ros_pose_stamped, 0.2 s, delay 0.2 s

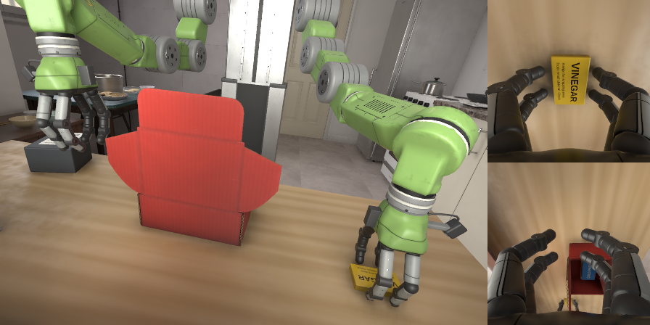R 614 -223 924, 3 10 -99, -100 1 -3, 34, tips 19 -25 146, 18 25 146, -18 25 147, -18 -25 146. L 640 357 766, 0 0 -100, 100 0 0, 64, tips 19 39 147, 18 -40 146, -18 -40 146, -18 39 146. Base. Camera 1007 158 1103, -91 -14 -40, -19 98 9
right_pose: {position: {x: 0.6136, y: -0.2231, z: 0.9241}, orientation: {x: -0.703, y: 0.709, z: 0.026, w: 0.048}}
right_gripper: {position: 0.0336}
right_thumb: {thumb_x: 0.0188, thumb_y: -0.0247, thumb_z: 0.1463}
right_index: {index_x: 0.0184, index_y: 0.0249, index_z: 0.1462}
right_middle: {middle_x: -0.0184, middle_y: 0.0249, middle_z: 0.1466}
right_ring: {ring_x: -0.0184, ring_y: -0.0246, ring_z: 0.1462}
left_pose: {position: {x: 0.6404, y: 0.3566, z: 0.7655}, orientation: {x: 0.708, y: 0.706, z: -0.002, w: 0.001}}
left_gripper: {position: 0.0635}
left_thumb: {thumb_x: 0.0186, thumb_y: 0.0394, thumb_z: 0.1466}
left_index: {index_x: 0.0184, index_y: -0.0401, index_z: 0.1462}
left_middle: {middle_x: -0.0184, middle_y: -0.0397, middle_z: 0.1464}
left_ring: {ring_x: -0.0184, ring_y: 0.0390, ring_z: 0.1464}
base: {forward: 0.0000, left: 0.0000, turn_left: 0.000}

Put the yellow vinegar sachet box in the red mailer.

right_pose: {position: {x: 0.6136, y: -0.2231, z: 0.9240}, orientation: {x: -0.703, y: 0.709, z: 0.026, w: 0.047}}
right_gripper: {position: 0.0337}
right_thumb: {thumb_x: 0.0188, thumb_y: -0.0248, thumb_z: 0.1462}
right_index: {index_x: 0.0184, index_y: 0.0250, index_z: 0.1461}
right_middle: {middle_x: -0.0184, middle_y: 0.0250, middle_z: 0.1466}
right_ring: {ring_x: -0.0184, ring_y: -0.0247, ring_z: 0.1462}
left_pose: {position: {x: 0.6409, y: 0.3564, z: 0.7636}, orientation: {x: 0.708, y: 0.706, z: 0.001, w: 0.003}}
left_gripper: {position: 0.0569}
left_thumb: {thumb_x: 0.0186, thumb_y: 0.0354, thumb_z: 0.1466}
left_index: {index_x: 0.0184, index_y: -0.0360, index_z: 0.1461}
left_middle: {middle_x: -0.0184, middle_y: -0.0356, middle_z: 0.1463}
left_ring: {ring_x: -0.0184, ring_y: 0.0350, ring_z: 0.1464}
